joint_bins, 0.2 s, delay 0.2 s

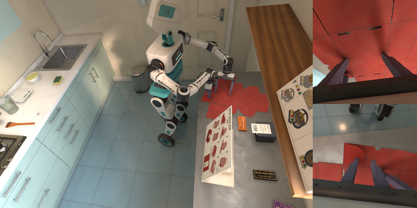R joints 81 24 -92 101 83 -80 73, 422 -33 30, 0 11 -99, -7 99 11, 40. L joints 59 26 -63 84 78 -78 -39, 511 35 19, 2 -44 -90, 100 4 0, 108. Torso joints 389. Base. Camera 764 -1188 1279, -43 53 -73, 87 47 -17

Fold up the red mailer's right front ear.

129 124 132 92 132 123 95 127 128 128 128 128 128 128 128 215 128 128 128 128
